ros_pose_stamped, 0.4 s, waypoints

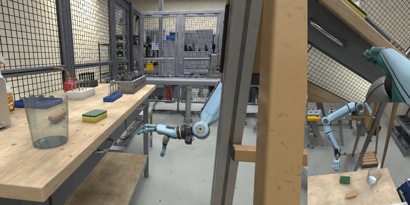R 478 469 24, 4 67 -74, 5 74 67, 96, tips 15 -24 116, 21 118 117, 4 118 118, -13 118 115, -28 116 94. Camera -429 310 420, 96 15 -21, 16 -99 0
pose: {position: {x: 0.4778, y: 0.4691, z: 0.0245}, orientation: {x: 0.031, y: 0.933, z: 0.358, w: 0.011}}
gripper: {position: 0.0960}
thumb: {thumb_x: 0.0155, thumb_y: -0.0241, thumb_z: 0.1158}
index: {index_x: 0.0215, index_y: 0.1180, index_z: 0.1169}
middle: {middle_x: 0.0036, middle_y: 0.1180, middle_z: 0.1180}
ring: {ring_x: -0.0129, ring_y: 0.1182, ring_z: 0.1147}
little: {little_x: -0.0284, little_y: 0.1155, little_z: 0.0938}

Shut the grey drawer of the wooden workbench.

finished: true
